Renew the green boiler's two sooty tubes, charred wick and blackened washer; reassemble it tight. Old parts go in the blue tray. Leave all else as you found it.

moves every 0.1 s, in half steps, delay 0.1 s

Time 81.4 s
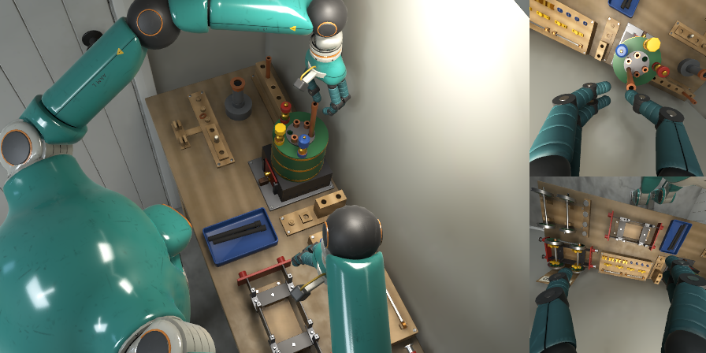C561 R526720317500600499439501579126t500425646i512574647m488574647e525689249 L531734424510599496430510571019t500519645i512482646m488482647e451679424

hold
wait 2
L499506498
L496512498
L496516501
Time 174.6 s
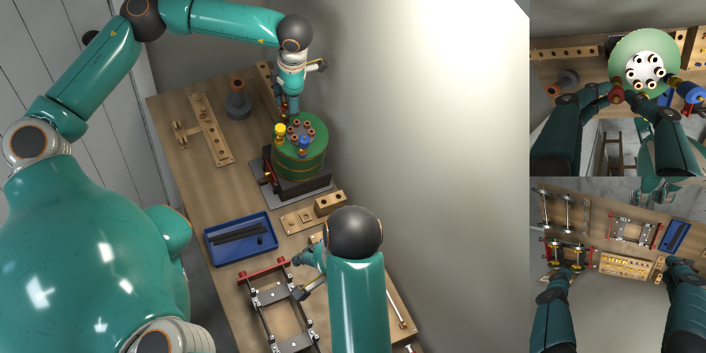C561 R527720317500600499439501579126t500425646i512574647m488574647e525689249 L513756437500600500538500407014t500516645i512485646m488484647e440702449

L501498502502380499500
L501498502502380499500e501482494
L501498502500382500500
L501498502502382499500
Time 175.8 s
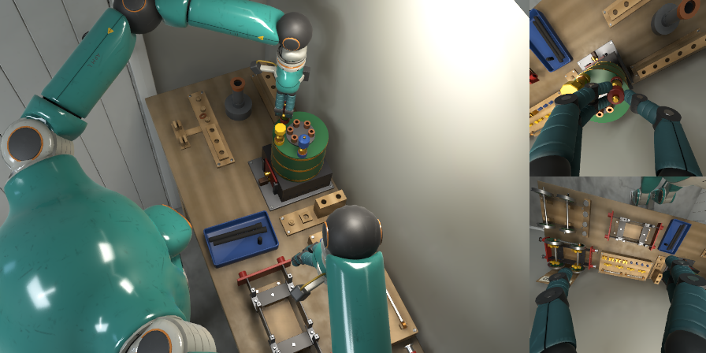C561 R526720318500600499439501579126t500425646i512574647m488574647e525690249 L513756438500600500506500600014t500516645i512485646m488484646e439694446

L502496499502380499500e502476486
L502496499503390500500
L503496500502430499500
hold
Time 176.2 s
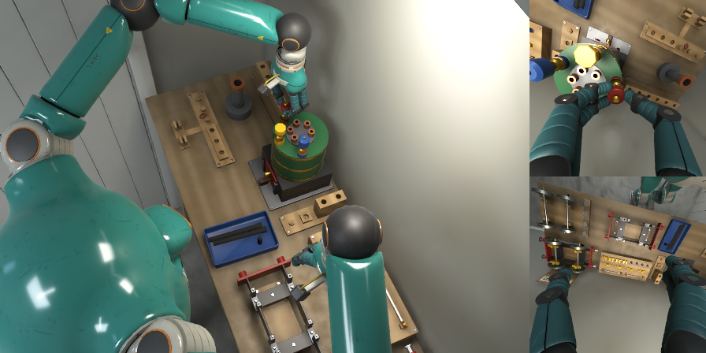C561 R526720317500600499439501579126t500425646i512574647m488574647e525689249 L512756438500600500428500569014t500516645i512485646m488484646e439689444

L503496500500496500500
hold
L500500500
hold
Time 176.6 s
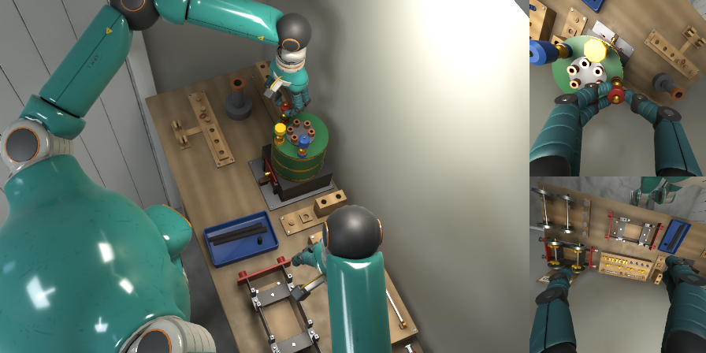C561 R526720318500600499439501579126t500425646i512574647m488574647e525689249 L512757438500600500420500560014t500516645i512485646m488484646e439689444

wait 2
Lt500480491i500515494m500516494
Lt500492497i500506498m500507498
Lt500501500i500499500m500499500
Lt500502500i500498500m500498500
Lt500502500i500497500m500497500
Lt500502500
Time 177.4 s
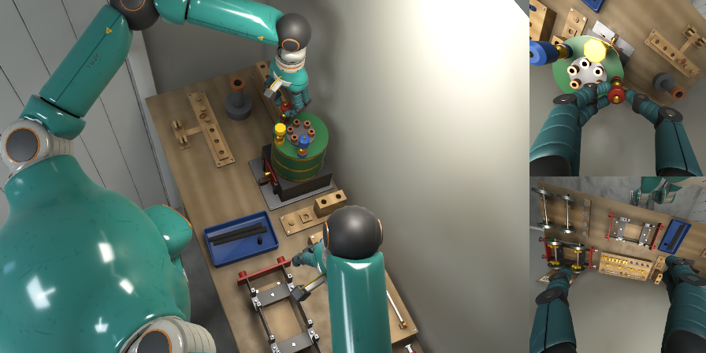C561 R527720317500600499439501579126t500425646i512574647m488574647e525689249 L512756438500600500420500561020t500519646i512483646m488481647e439689444

Li500498500m500498500
Lm500499500
L500500500500502500500t500501500
L503498500500540500500i500499500
L504498502500588500500t500501500
L502498503498612501500
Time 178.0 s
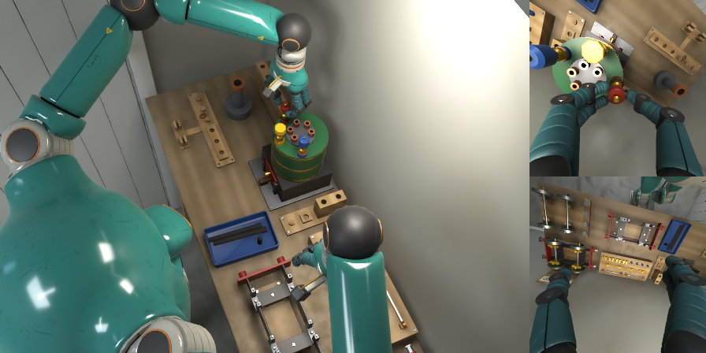C561 R527720317500600499439501579126t500425646i512574647m488574647e525689249 L512756438500600500429500570023t500521646i512481646m488480647e439689444

L501498502498618501500
L503500500498620501500
L502500499498618501500
L502500499498618501500
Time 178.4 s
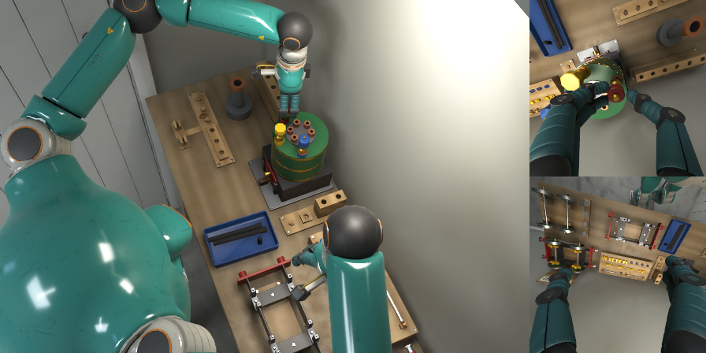C561 R527720318500600499439501579126t500425646i512574647m488574647e525689249 L513756438500600500507500600024t500521646i512480646m488480647e439694446

L500500500498620501500
L502500499497620500500e501510504
L500502497497618500500
L500500497500620500500
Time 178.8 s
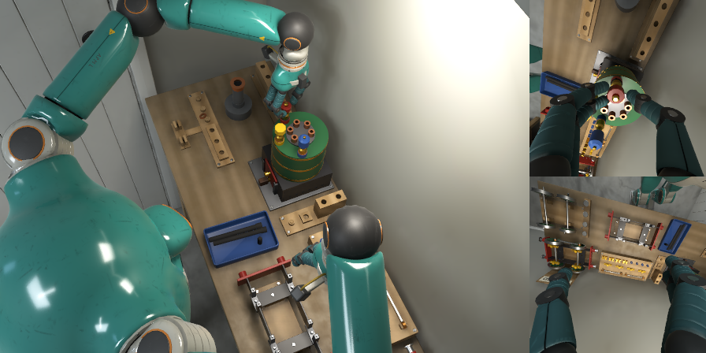C561 R527720318500600499439501579126t500425646i512574647m488574647e525689249 L513756438500600500583500557024t500521646i512480646m488480647e440697448

L500500497500620500500
L500500497498620501500
L499500498498618501500
L499500498498618501500
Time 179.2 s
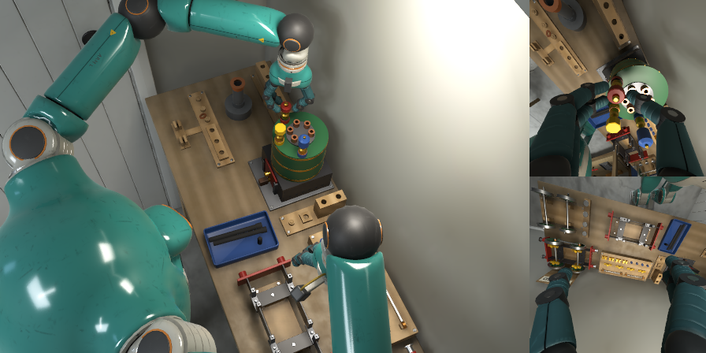C561 R527720317500600499439501579126t500425646i512574647m488574647e525690249 L513756438500600500596500471024t500521646i512480646m488480647e440700449

L499500498497618500500
L499500498497620500500e500506503
L497500500498620501500
L497500500500618500500
